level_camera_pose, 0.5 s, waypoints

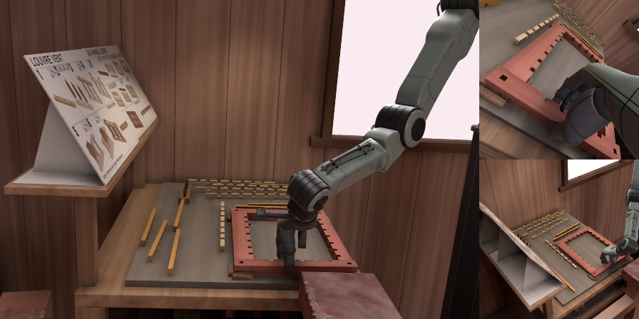R 144 540 1063, 3 100 0, -2 0 100, 29, tips 20 33 148, 31 80 150, 9 81 149, -14 52 67. Base. Camera 592, 1 26 97, 100 -5 0
R536635516503600500498500600029t500500500i500500500m500500500r500500500 B500500500

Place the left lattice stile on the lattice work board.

R536637516501600499498501600014t501509498i499496499m499496499
